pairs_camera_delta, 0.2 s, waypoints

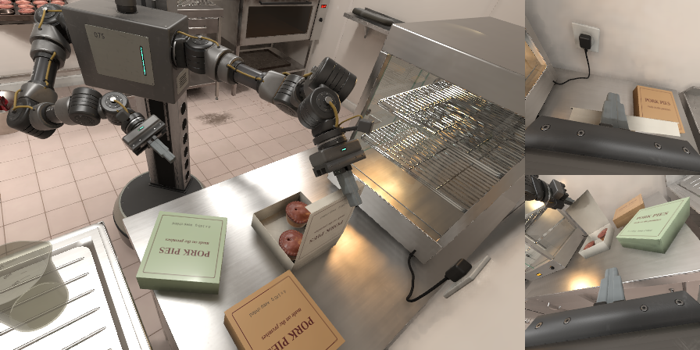R -256 -48 766, 74 67 -7, -64 68 -36, 0. L 193 53 581, 36 93 -6, -83 29 -48, 0. Camera 1536, 14 -72 -68

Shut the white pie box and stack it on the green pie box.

R: position x=+0 y=+1 z=+0 rotation rx=+0.0 ry=+0.0 rz=+0.1 | L: position x=-52 y=-27 z=+66 rotation rx=-1.7 ry=+1.0 rz=-0.6 grip=+1
